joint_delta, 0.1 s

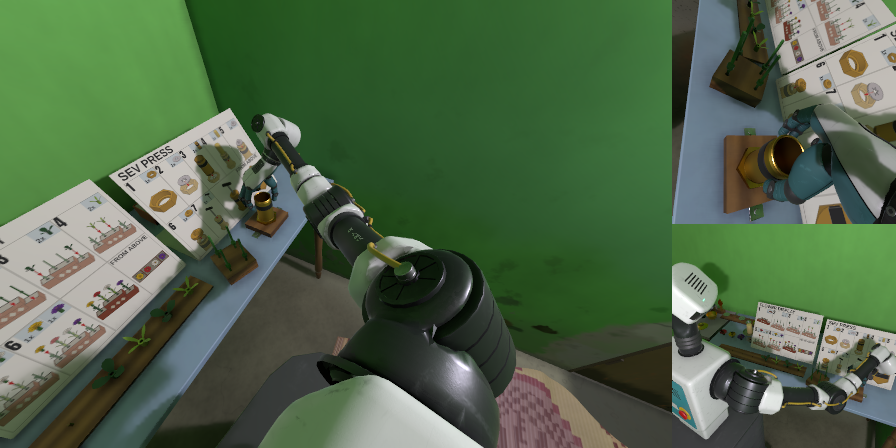R joints 51 33 54 61 -101 -77, 555 -410 99, -1 1 -100, 39 92 0, 59, tips 15 9 124, 23 84 125, 7 84 125, -10 41 66, -22 39 60. Torso joints 324. Base. Head -56 47. Camera 70 -53 644, 34 -57 -75, -83 -56 5

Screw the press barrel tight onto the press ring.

R500500500499501502497t500503500i500498500m500498500r500500500l500500500 B500500500
